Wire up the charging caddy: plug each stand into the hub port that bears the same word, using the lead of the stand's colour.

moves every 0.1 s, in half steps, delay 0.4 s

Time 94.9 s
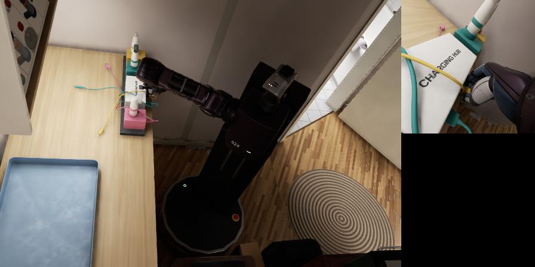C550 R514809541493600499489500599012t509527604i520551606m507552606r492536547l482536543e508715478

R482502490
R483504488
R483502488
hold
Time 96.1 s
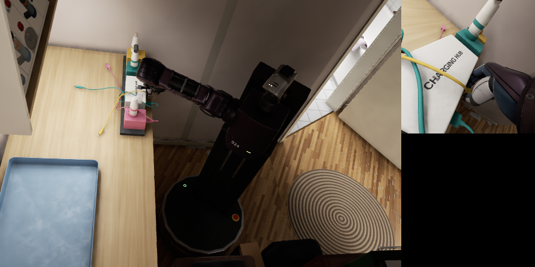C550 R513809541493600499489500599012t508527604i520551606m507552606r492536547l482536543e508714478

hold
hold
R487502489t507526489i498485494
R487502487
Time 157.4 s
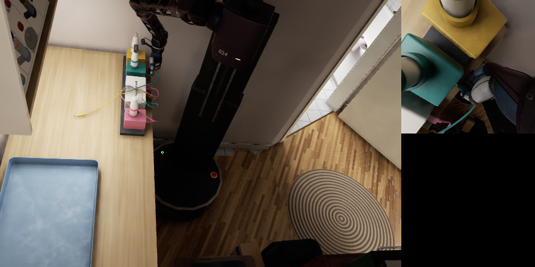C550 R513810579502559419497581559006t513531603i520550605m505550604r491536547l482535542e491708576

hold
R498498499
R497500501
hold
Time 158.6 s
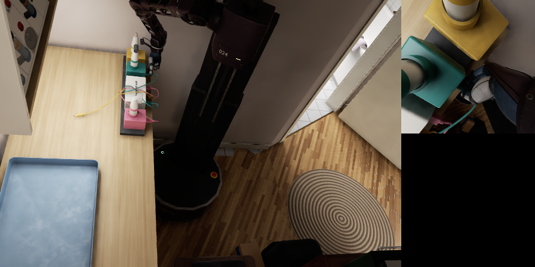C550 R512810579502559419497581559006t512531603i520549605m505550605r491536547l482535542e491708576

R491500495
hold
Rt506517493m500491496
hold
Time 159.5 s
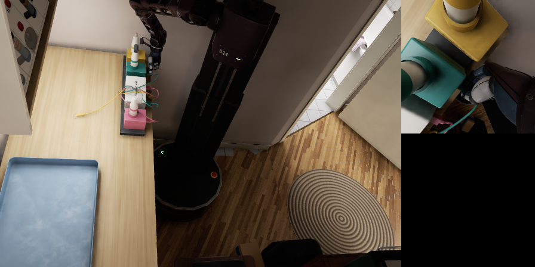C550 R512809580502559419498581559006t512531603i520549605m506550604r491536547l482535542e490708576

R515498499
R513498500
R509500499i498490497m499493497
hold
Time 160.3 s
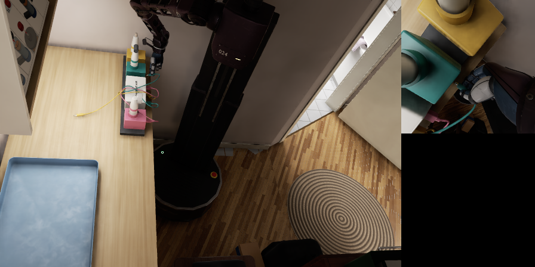C550 R515810580502559419497581559006t515531603i520550606m505549605r491536547l482535542e492709576

hold
R499500497
R494500498499498497500
R494500498
R494500498t501516493i498489495
R497500497501500498500
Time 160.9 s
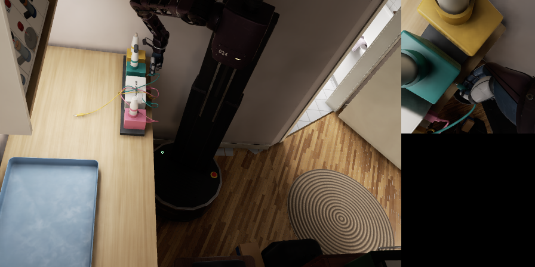C550 R514810580502559419497581559006t515531603i520550606m505549605r491536547l482535542e492709576

R499498497
R499498497
R497500497
R498500495
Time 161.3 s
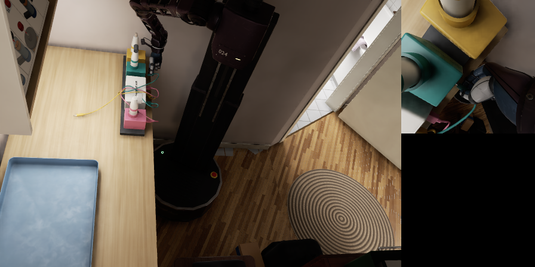C550 R513810580503558419498581558006t515531603i520550605m505549605r491536547l482535542e491709576

R498498495
hold
R499496497
R500498500
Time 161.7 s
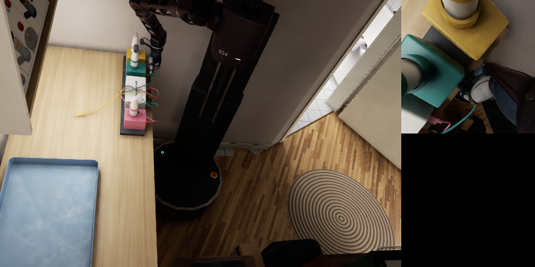C550 R512810580504558419499581558006t515531603i520550605m505549605r491536547l482535542e491708576

R499500502
hold
R499502497
hold
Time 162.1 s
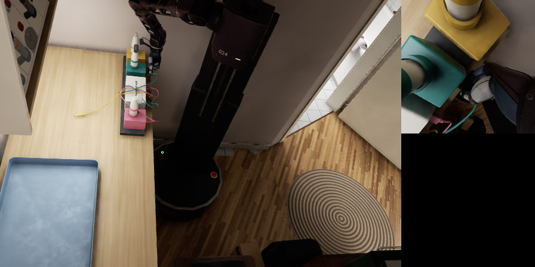C550 R512810580504558419499581558006t515531603i520550605m505549605r491536547l482535542e490708576

R498502495
R498500495
R496498494
R495498496
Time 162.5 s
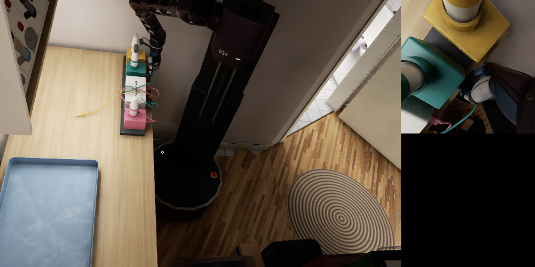C550 R512810580504558419499581558006t514531603i520550605m505549605r491536547l482535542e491708576

R493498496
hold
hold
R494500494
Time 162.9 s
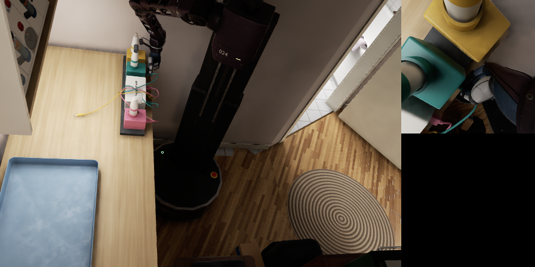C550 R512810580504559419499581559006t514531603i520550605m505549605r491536547l482535542e491708576

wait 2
R499500496
R506500496
R512498496
R518498498
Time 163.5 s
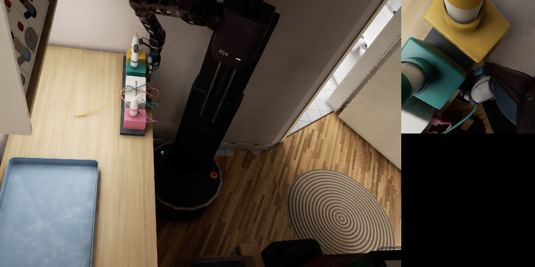C550 R512810580504559419499581559006t513531603i520550605m505549605r491536547l482535542e490708575

R522496499
R521496501
R515498499
R507498498
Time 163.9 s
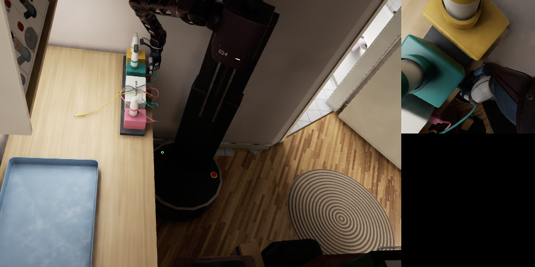C550 R513810580504558419499581558006t514531603i520550605m505549605r491536547l482535542e491709576

R503498497
hold
hold
hold
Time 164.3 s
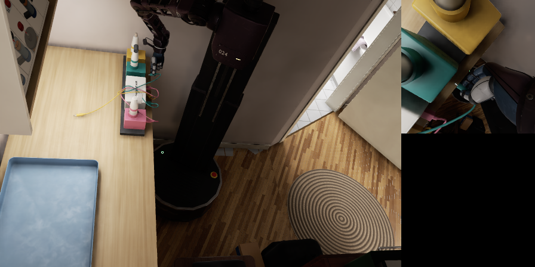C550 R516809580504558419499581558006t514531603i520550605m505549605r491536547l482535542e492709577

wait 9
Rt501516494i498490497m500492496
hold
hold
hold
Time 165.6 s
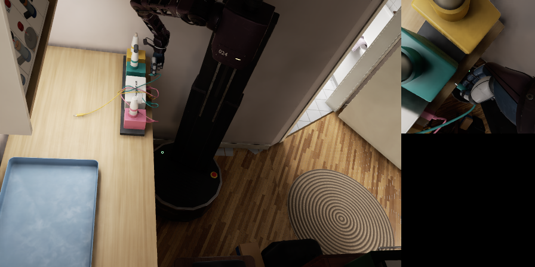C550 R516809580504558419499581558006t514531603i520550605m505549605r491536547l482535542e492709577

hold
hold
hold
hold
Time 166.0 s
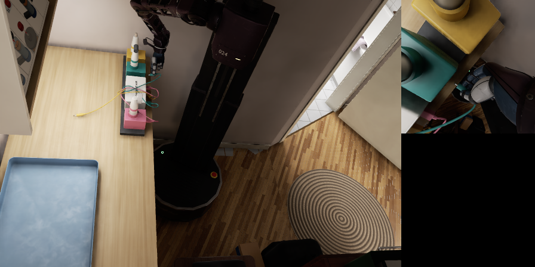C550 R516809580504558419499581558006t514531603i520550605m506549605r491536547l482535542e492709577

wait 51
R501500496499504510500
R503502497499508523500
R504502499500510525500
R504502499499508523500
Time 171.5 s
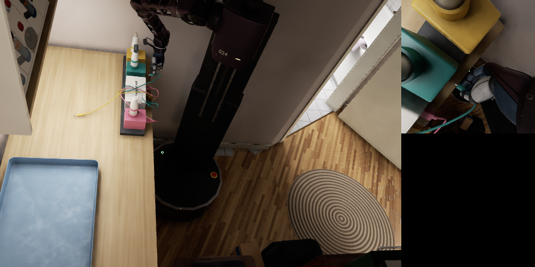C550 R516809580504558419499581558006t514530603i520549605m506549605r491536547l482535542e492709577

R503500497499506515500
R501500496499504508500
hold
R501500498
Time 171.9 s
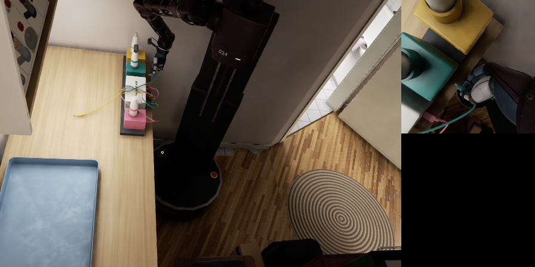C550 R516810580489557418489581558006t514530603i520549605m506549605r491536547l482535542e496712580

hold
hold
hold
hold
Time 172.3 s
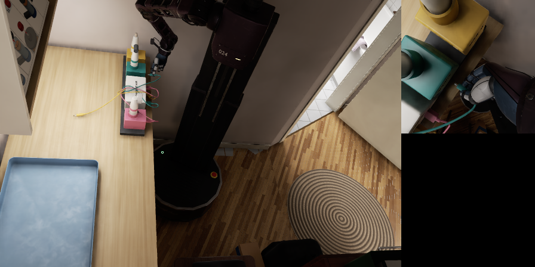C550 R516810580486556418487581557006t514530603i520549605m506549605r491536547l482535542e497713580

hold
hold
hold
Rt502517493
hold
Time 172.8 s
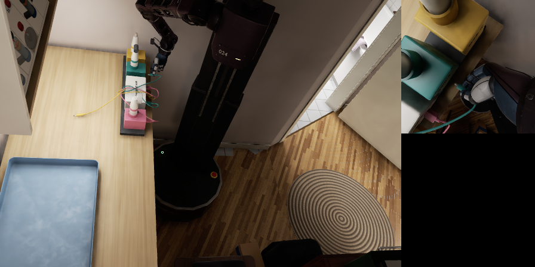C550 R516810580486556418487581557006t514531603i520549605m506549605r491536547l482535542e497713580

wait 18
R501498498
R497498497
R492496497502502501500
R491496497502504501500
R492498497
R494498498
R495498496
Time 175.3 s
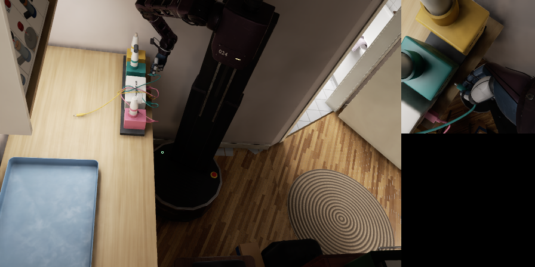C550 R515810580485556419487581558006t514531603i520549605m506549605r491536547l482535542e497712580

R495500496
R497500497
R497498497
R498498495
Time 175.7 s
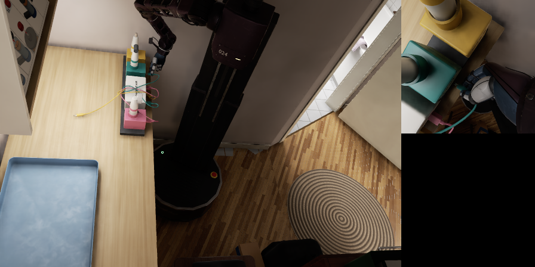C550 R513809580484556419488580558006t514531603i520549605m506549605r491536547l482535542e496711580

hold
R499498497
R499498502e496502494
R499498502
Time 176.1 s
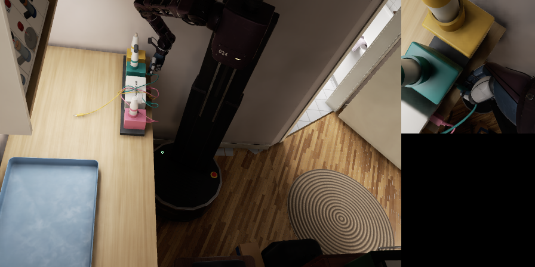C550 R512809579484556419488580558006t514531603i520549605m506549605r491536547l482535542e495711579

R498500499
R499502497
R499502496
R498502493
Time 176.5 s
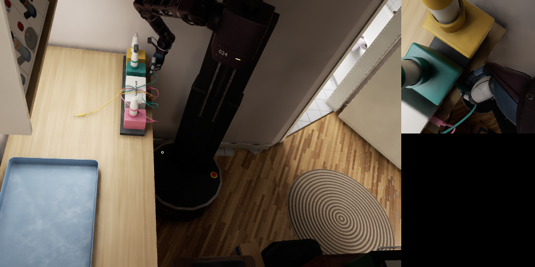C550 R512809580484556419488580558006t514530603i520549605m506549605r491536547l482535542e495712579

R498500495
R497498497
R495498496
R495498496
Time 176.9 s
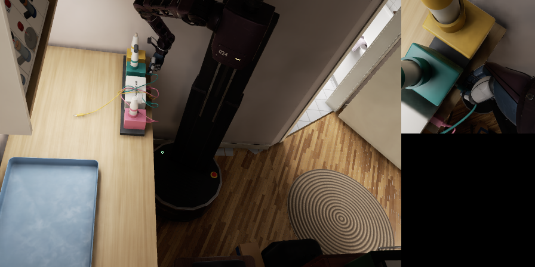C550 R512810580484556419488580558006t514530603i520549605m506549605r491536547l482535542e495712579

R495498496
R495500496
Rt504517493i498492497
hold
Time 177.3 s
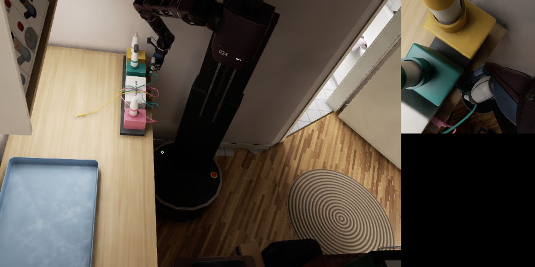C550 R512809580484556419488580558006t513531603i520549605m506549605r491536547l482535542e495712578

hold
R495498496t505520491i499490496m498490495
R493498496t505521490i499489495m498490494
R491500495t505523489i499487495m499488494
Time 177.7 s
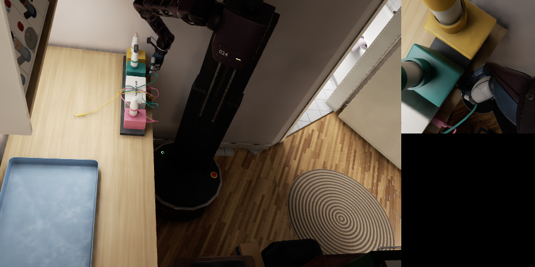C550 R512810580485557419488580558006t513531603i519549605m506549605r491536547l482535542e495711578

R490500492
hold
R490500492
R488500492
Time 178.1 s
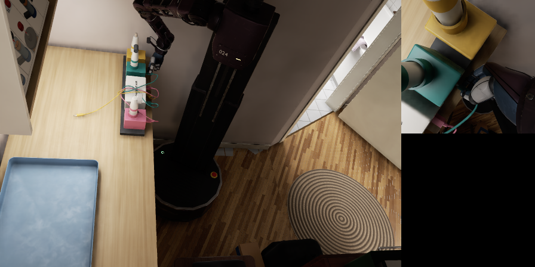C550 R511809580485557419488580558005t513531603i520549605m504549604r491536547l482535542e494711578

hold
R488498492
hold
R487498494
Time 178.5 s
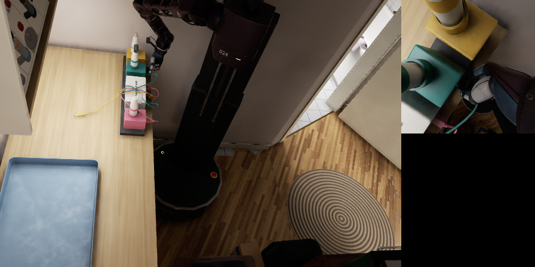C550 R511809580485557419489580559005t513531603i521549605m505549604r491536547l482535542e494711578

R487500494
hold
R486502491
R487500489
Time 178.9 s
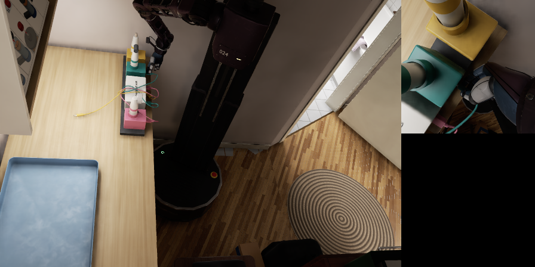C550 R511809580485557419489580559005t513531603i521549605m505549604r491536547l482535542e494711578

hold
R486498491
R484498490
hold
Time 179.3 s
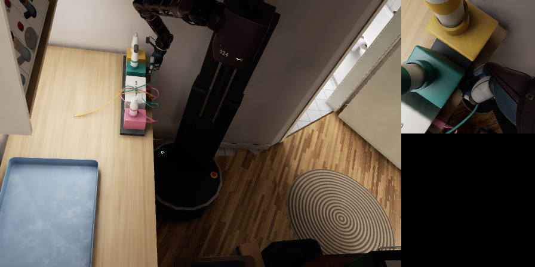C550 R511809580485557419489580559005t513531603i521549605m505549605r491536547l482535542e494711578

R486500493t507523489i496487494
hold
R486500491
Ri499488495
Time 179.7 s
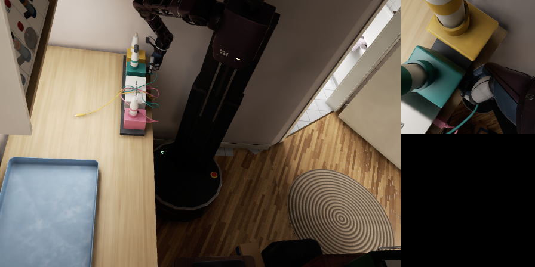C550 R510809580485557419489580559005t513531603i521549605m505549604r491536547l482535542e493710578

hold
hold
R489502490
hold
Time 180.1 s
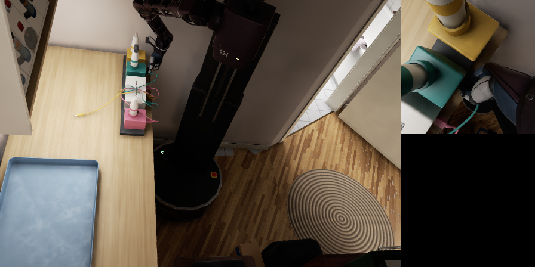C550 R510809580485557419489580559005t512531603i518549605m505548604r491536547l482535542e493711578

hold
hold
hold
hold
R488502492
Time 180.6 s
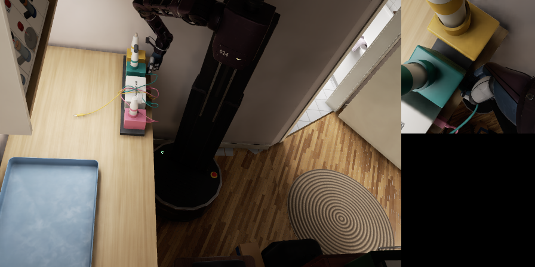C550 R510809580485557419489580559005t512531603i518549605m505548604r491536547l482535542e494711578

R486502491
hold
R490500492
hold
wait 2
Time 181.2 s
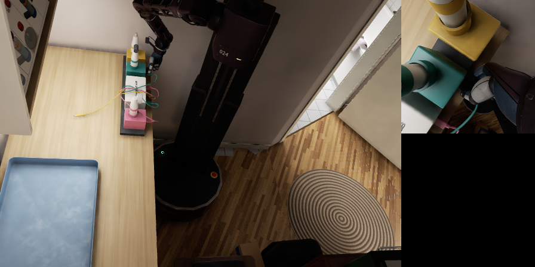C550 R509809579485557419488580558005t513531603i518549605m505548605r491536547l482535542e493711578

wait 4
R498500495
R501500496t505517493i500491497m500491496
R501500496t502506498i500497499m500497499
Rt499499500i499501500m500501500
Rt500497500i499503500m500503500
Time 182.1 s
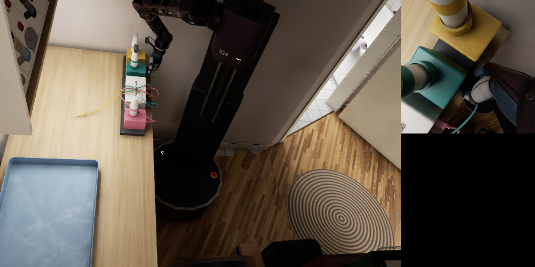C550 R509809579485557419488580558005t513531603i518549605m505549605r491536547l482535542e494711578

Rt500497500i499504500m500504500
hold
Rt500498500i500501500
Rt500498500i501500500m500501500r500500503l500500502
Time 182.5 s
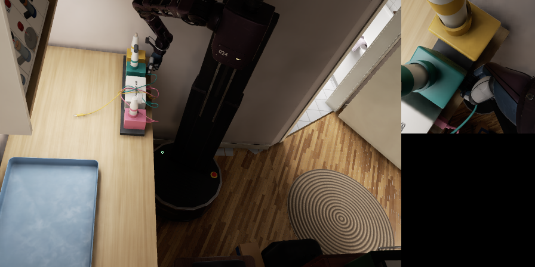C550 R510809579484556419488580558009t512529604i518550605m505550605r491536547l482535542e494711578

R506498500t500498501i502501500m500501500r500498505l501498503
R522488516t500498501m500501500r501497504l501498505
R542476531501502498500t500498501i501502500m500502500r500499504l500499503
R555464538503502497500r500500504l500500502
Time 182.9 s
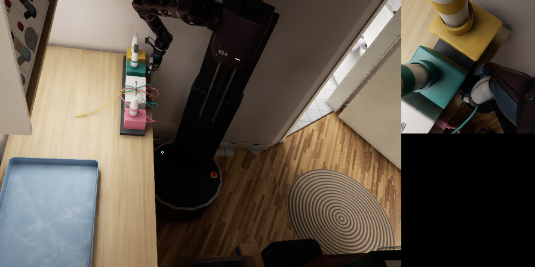C550 R509809579484556419488580558015t513526603i518554605m505553605r491536548l482535543e494711578

R557452530510504497500l500500501
R531440490524508491500l500500501
R502430446536512483500l500500501
R483430420539514478500l501500501
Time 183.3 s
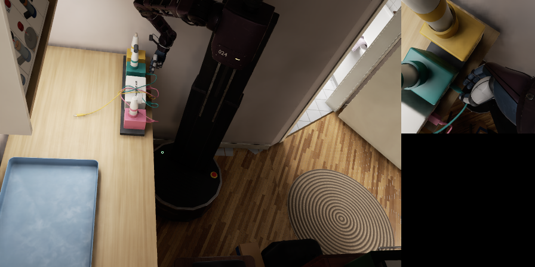C550 R517805585484557420490580559019t512524605i520555605m505555605r492534553l482533547e496710581

R477432414538512475500l501500501
R469438413528510474500l500500501
R462446413518508472500l500500501
R451460415505506474500
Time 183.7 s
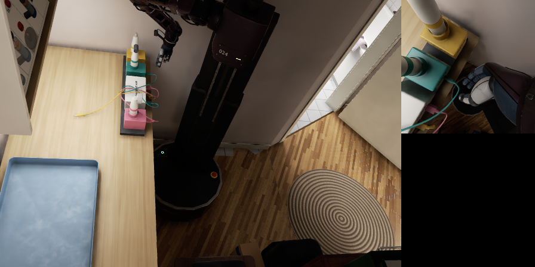C550 R519792579485576437503564577020t512523605i520556605m505556605r491534555l482533549e484697572

R439470418491506478500
R429482425481506483500
R424490432475504487500
R424490438473500493500
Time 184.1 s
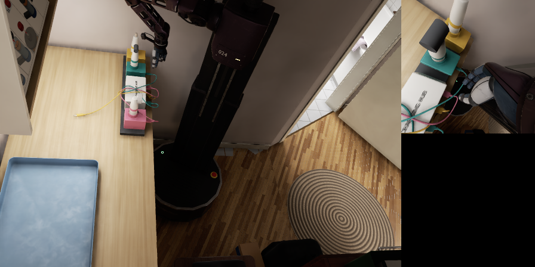C550 R511781561498586450519550585020t512523605i520556605m505556605r491534555l482533550e474677557

R425490442473494499500
R425490449471486509500
R426490451473480518500
R423494448475476517500
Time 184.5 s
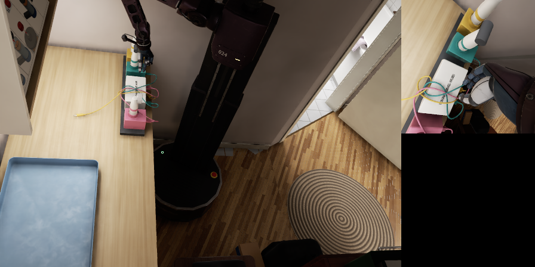C550 R494777544505575434526563574020t512523605i520556605m505556605r491534555l482533550e474665554

R416500444481474512500
R413510438494476506500
R417518435504480499500
R420526432516482497500
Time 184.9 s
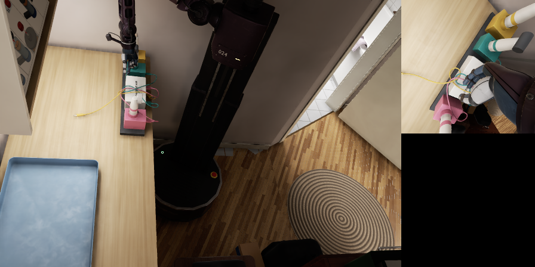C550 R477776534510562423509577563020t512523605i520556605m505556605r491534555l482533550e479664567

R424530432528484499500
R434530439536484506500
R445524445541486516500
R457518453543488523500
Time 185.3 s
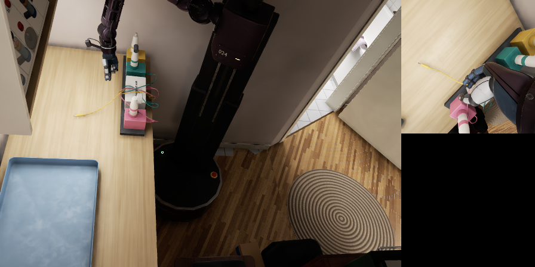C550 R461779522521565427500575566020t512523605i520556605m505556605r491534555l482533550e476674562

R468514459543490528500
R477512462543490528500
R480514466543492530500
R482522466543494530500
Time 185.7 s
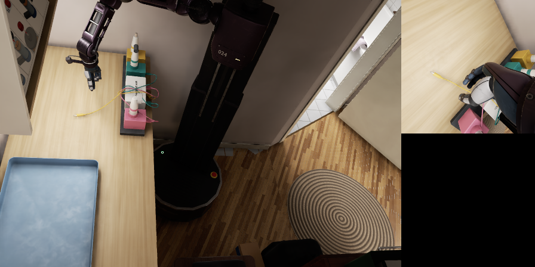C550 R449786512521585451486552584020t512523605i520556605m505556605r491534555l482533550e473688551

R485534469541494527500
R489542475533496520500e522554412
R497544484521498513500e521540427
R501528492510498508500e515524457
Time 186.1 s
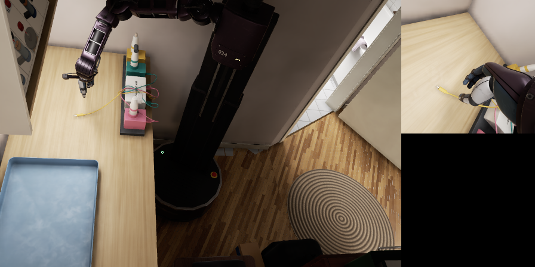C550 R442789506505598482473519594020t512523605i520556605m505556605r491534555l482533550e474699537

R503512497
hold
hold
hold
